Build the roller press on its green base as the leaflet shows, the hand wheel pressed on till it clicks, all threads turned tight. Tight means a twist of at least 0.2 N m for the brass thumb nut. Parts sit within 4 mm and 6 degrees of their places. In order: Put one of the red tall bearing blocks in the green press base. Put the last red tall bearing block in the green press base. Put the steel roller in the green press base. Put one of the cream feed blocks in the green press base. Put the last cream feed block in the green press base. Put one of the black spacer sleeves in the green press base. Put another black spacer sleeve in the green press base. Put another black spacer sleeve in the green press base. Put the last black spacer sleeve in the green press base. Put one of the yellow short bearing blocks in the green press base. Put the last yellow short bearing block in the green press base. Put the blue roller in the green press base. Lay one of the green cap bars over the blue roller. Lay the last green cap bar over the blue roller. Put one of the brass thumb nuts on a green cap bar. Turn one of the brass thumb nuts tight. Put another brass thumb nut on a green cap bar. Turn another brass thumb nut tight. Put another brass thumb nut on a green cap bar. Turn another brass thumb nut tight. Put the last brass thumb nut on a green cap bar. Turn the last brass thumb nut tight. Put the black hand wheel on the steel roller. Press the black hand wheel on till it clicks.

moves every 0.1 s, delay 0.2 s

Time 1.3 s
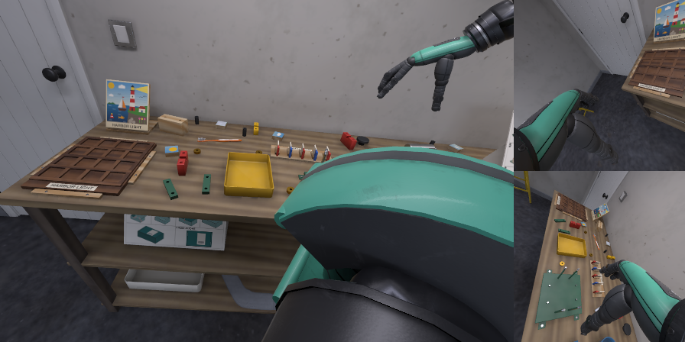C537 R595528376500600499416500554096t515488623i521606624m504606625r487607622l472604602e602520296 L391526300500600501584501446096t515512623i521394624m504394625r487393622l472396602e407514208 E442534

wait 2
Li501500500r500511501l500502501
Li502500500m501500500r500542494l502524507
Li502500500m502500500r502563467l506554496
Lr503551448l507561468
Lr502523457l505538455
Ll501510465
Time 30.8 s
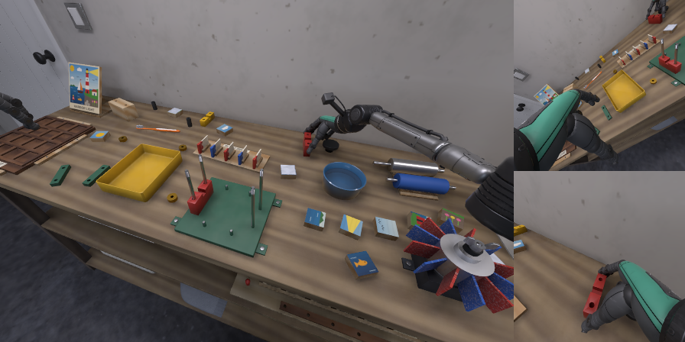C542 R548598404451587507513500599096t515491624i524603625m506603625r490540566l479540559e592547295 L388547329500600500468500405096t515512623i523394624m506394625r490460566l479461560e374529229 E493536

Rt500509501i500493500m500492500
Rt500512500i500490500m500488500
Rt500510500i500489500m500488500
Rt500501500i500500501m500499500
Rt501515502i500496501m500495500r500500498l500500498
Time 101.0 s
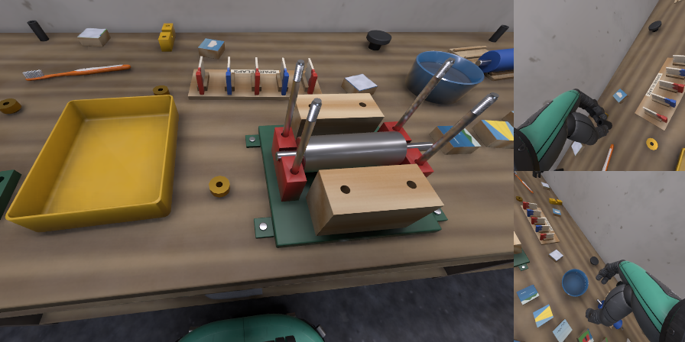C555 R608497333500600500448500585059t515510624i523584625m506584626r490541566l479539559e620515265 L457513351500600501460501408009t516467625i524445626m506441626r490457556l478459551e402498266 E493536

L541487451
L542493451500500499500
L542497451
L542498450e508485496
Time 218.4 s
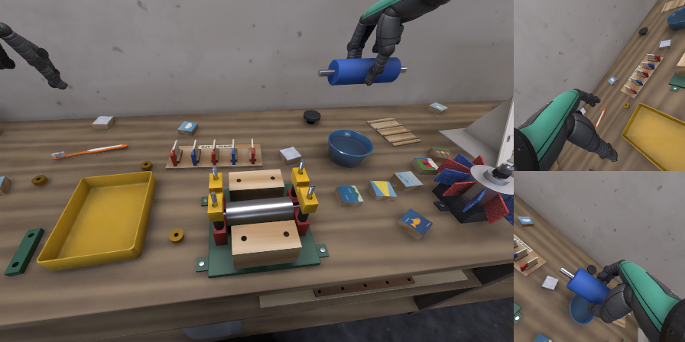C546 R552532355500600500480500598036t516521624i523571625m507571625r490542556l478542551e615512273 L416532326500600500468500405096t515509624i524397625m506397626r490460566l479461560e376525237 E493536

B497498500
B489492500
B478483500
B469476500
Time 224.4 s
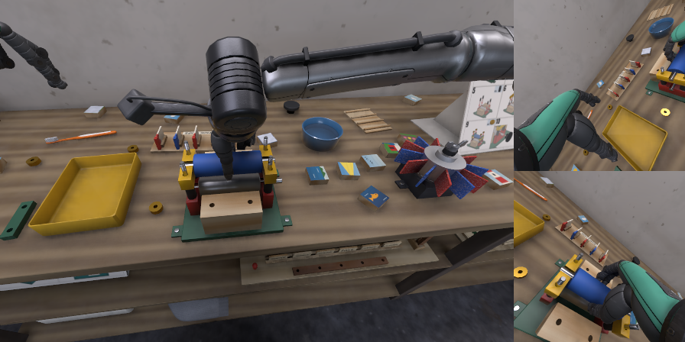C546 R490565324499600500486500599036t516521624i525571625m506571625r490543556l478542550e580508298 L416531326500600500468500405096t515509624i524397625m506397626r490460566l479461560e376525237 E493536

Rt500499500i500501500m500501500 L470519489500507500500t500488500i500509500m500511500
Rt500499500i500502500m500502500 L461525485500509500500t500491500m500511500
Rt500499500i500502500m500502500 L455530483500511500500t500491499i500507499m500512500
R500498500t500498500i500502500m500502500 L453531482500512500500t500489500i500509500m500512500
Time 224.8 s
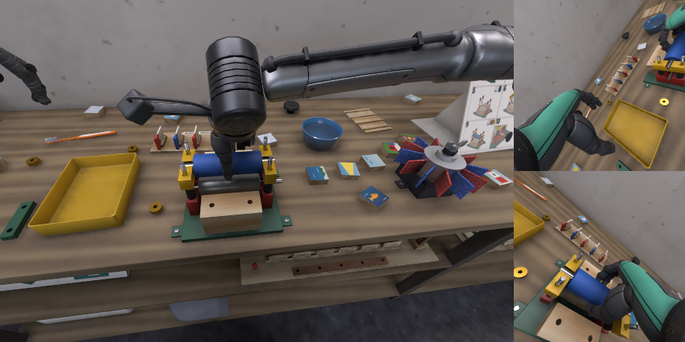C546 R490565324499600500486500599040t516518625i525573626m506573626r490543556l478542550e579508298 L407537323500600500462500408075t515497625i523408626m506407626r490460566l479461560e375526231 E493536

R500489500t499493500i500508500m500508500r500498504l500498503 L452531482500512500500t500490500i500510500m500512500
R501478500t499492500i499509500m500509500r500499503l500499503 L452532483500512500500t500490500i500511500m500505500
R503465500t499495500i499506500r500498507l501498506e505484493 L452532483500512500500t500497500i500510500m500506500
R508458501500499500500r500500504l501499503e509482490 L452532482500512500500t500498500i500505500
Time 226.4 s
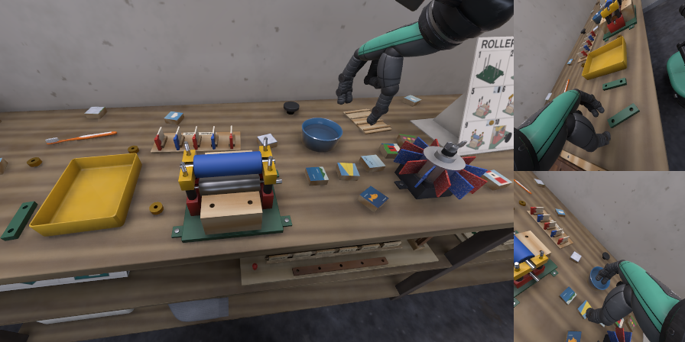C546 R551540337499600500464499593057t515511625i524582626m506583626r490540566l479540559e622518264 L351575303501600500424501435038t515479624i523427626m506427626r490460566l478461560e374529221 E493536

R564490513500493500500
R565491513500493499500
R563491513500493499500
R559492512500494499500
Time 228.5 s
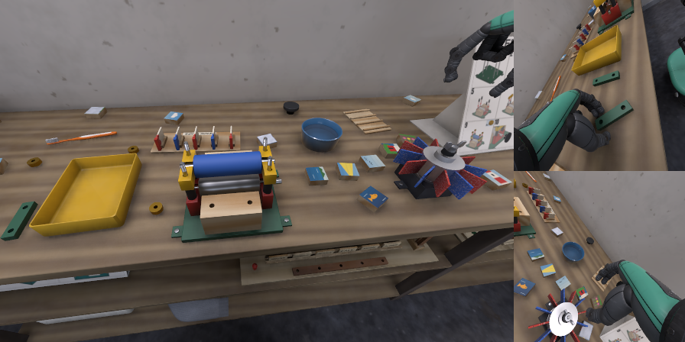C546 R601533348500600500447500585057t515511625i524582626m506583626r490540566l479540559e626522255 L354589303501600501424501435038t515479624i523426626m506427625r490460566l478461560e374530220 E493536

Lt500495500i500506500m500505500
Lm500505500
Lt500496500i500507499m500505500
Lt500496500i500507499m500505500
L499502499i500507500m500505500
Lt500497500i500505500m500505500
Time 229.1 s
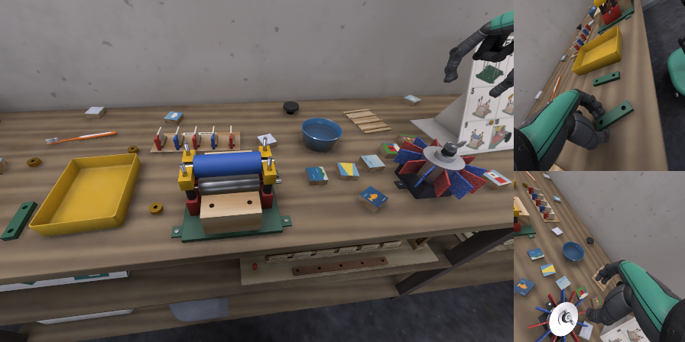C546 R601533348500600500447500585057t515511625i524582626m506583626r490540566l479540559e626522255 L354589303501600501424501435028t515475624i524430626m506432625r490460566l478461560e374530220 E493536

Lt500496500i500505500m500505500
Lt500498500i500506500m500505500
Lt500499500i500501500m500501500
Lt501488497i499505498m500504498r500499498l501500499
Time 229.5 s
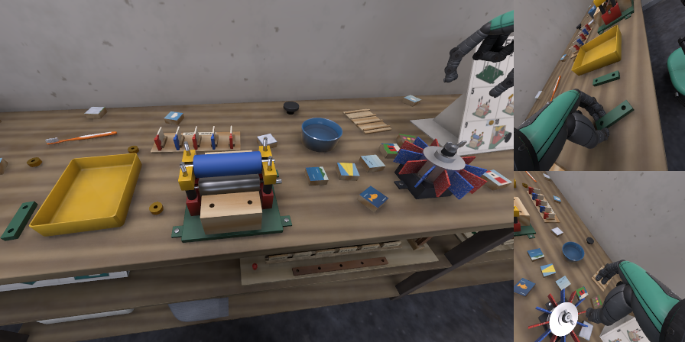C546 R601533348500600500447500585057t515511625i524582626m506583626r490540566l479540559e626522255 L354589303500600501424501435020t515473625i524437626m506438626r490460566l478461560e374530220 E493536

Lt502477492i498509496m500509495r500500497l501500497
Lt503470489i498513495m499513494r500500497
Li498513495r500500497l501500497
Li498514495m499513494r500500497
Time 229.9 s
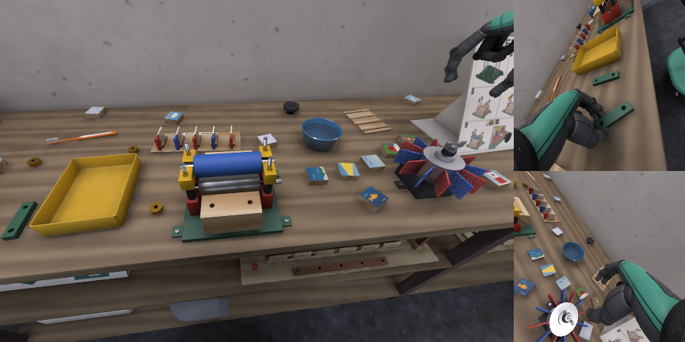C546 R601533348500600500447500585057t515511625i524582626m506583626r490540566l479540559e626522255 L354589303500600500424501435017t515471624i523439625m506439625r490460564l479461558e374530220 E493536

Lr500500497l501500498
Lr500500497l500500498
hold
Lr500499497l500500498
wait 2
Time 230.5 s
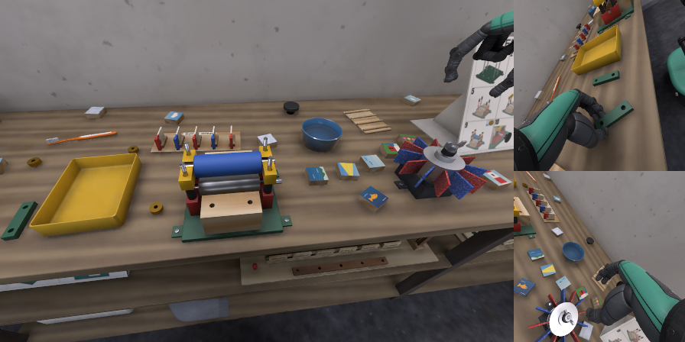C546 R601533348500600500447500585057t515511625i524582626m506583626r490540566l479540559e626522255 L354589303500600500424500435016t515470624i523439625m505440625r490460559l479460554e374530220 E493536

Lr500499498l500499499
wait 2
Lr499499499l500499499
hold
L500500500
L500491500
L500480501
L502468505
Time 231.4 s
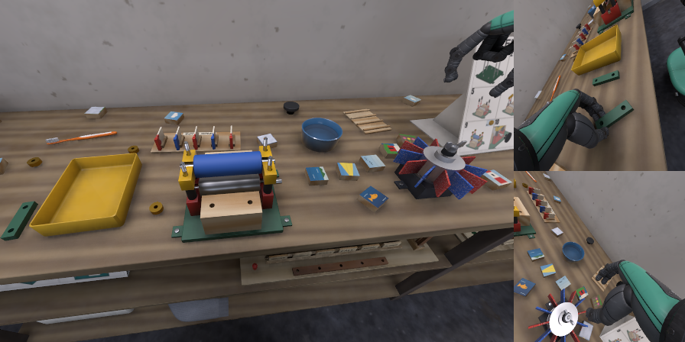C546 R601533348500600500447500585057t515511625i524582626m506583626r490540566l479540559e626522255 L354589303500600500424500435016t515470624i523439625m505440625r490458556l478459551e374530220 E493536

L505460511
L509451520
L512446527
L514443530
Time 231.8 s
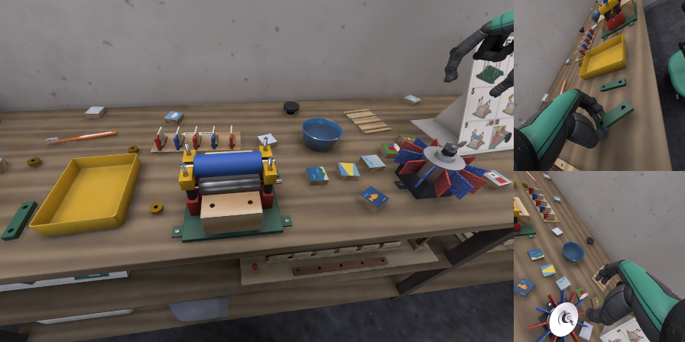C546 R601533348500600500447500585057t515511625i524582626m506583626r490540566l479540559e626522255 L355578305500600500424501435016t515470624i523439625m505440625r490458556l478459551e374529220 E493536

L514443531
L516443530500499500500e508489539
L520445530500498500500
L531450527500495501500
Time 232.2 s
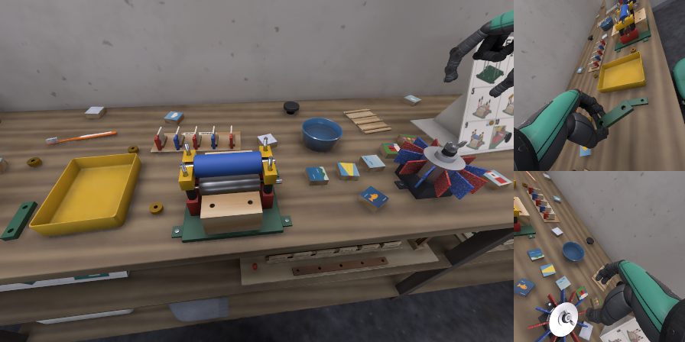C546 R601533348500600500447500585057t515511625i524582626m506583626r490540566l479540559e626522255 L360555317501600501424501435016t515470624i523439625m505440625r490458556l478459551e375529233 E493536

L542459525499491501500
L553472519500487501500
L560484514501484500500
L563494508501482500500
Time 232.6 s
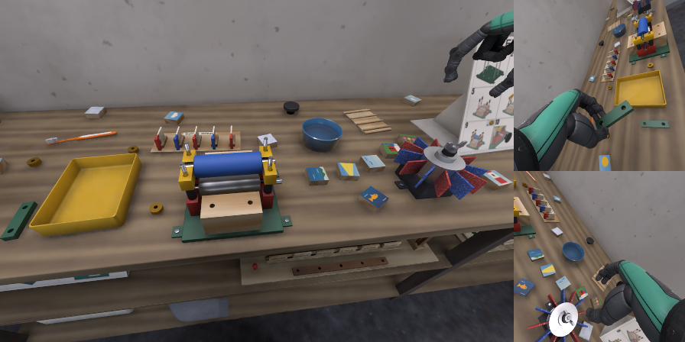C546 R601533348500600500447500585057t515511625i524582626m506583626r490540566l479540559e626522254 L372535328500600500429500430016t515470624i523439625m505440625r490458556l478459551e379524245 E493536

L565499506500480500500e497500491
L565500506500476500500
L563499507500471499500
L557500506501467499500
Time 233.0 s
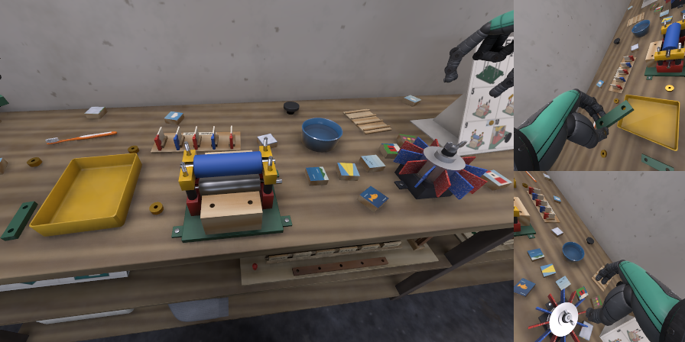C546 R601533348500600500447500585057t515511625i524582626m506583626r490540566l479540559e627522255 L398531332499600500448499415016t515470624i523439625m505440625r490458556l478459551e378524242 E493536

L551500505501465499500
L545499504501464499500
L540499504500464499500e517486532
L536499504500464500500e522485536
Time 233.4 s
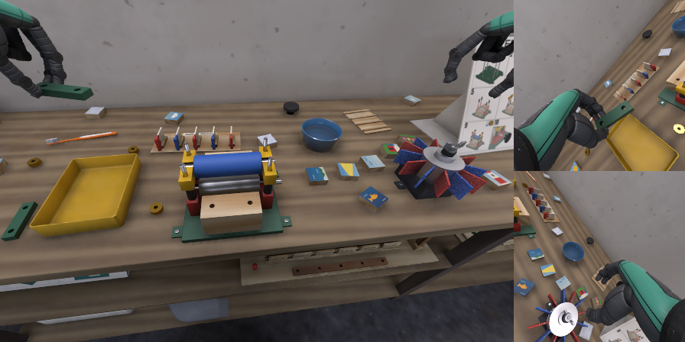C546 R601533348500600500447500585057t515511625i524582626m506583626r490540566l479540559e626522255 L419531334499600500483500402016t515470624i523439625m505440625r490458556l478459551e380523247 E493536

L534499503500464500500e527485538
L534500502500464500500t502472489r500499500e531482537
L533500501500464500500e533473532
L533503498500464500500e537467526
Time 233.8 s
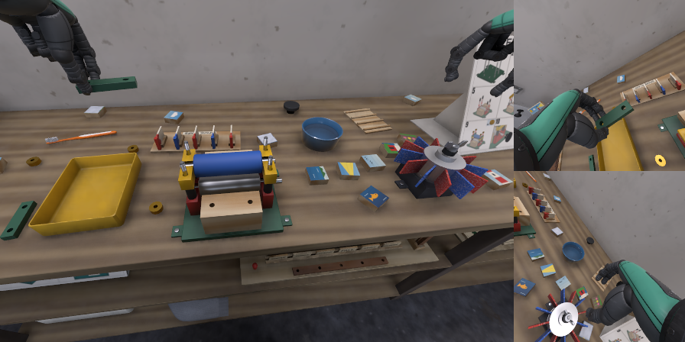C546 R601533348500600500447500585057t515511625i524582626m506583626r490540566l479540559e626522254 L437531336500600500539500408016t515470624i523439625m505440625r490458556l478459551e388517261 E493536

L533503495500465500500e539463521
L534505490500465500500e542455513
L534512483500465500500e543456507
L535514474501465500500e542459502
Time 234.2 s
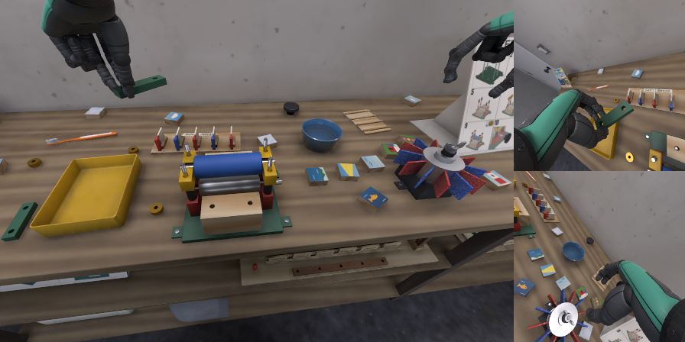C545 R601533348500600500447500585057t515511625i524582626m506583626r490540566l479540559e626522254 L450532336500600500579500438016t515470624i523439625m505439625r490457556l478459551e403505273 E493536

L534520464501466500500e539469501
L532523460500468500500e535475499
L528525462500473499500e532477496
L518524474500483499500e523483495
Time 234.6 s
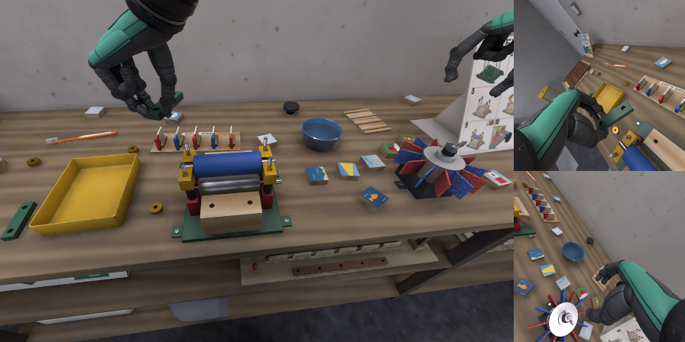C546 R601533348500600500447500585057t515511625i524582626m506583626r490540566l479540559e626522254 L463537328500600500597500477016t515470624i523439625m505439625r490457556l478459551e420488274 E493536

L508522487499492499500e513490496
L502514496e506497499
hold
hold
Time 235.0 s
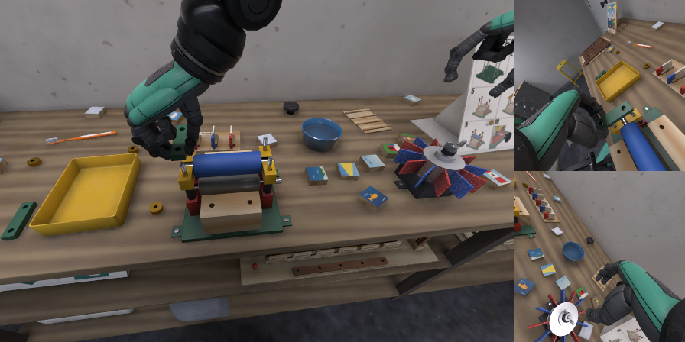C546 R601533348500600500447500585057t515511625i524582626m506583626r490540566l479540559e626522255 L472548315500600501599500511016t515470624i523439625m505439625r490457556l478459551e430481273 E493536

hold
L499503502503502499500e499498498
L498507504504503499500e499495496
L497509503503502499500e502495496
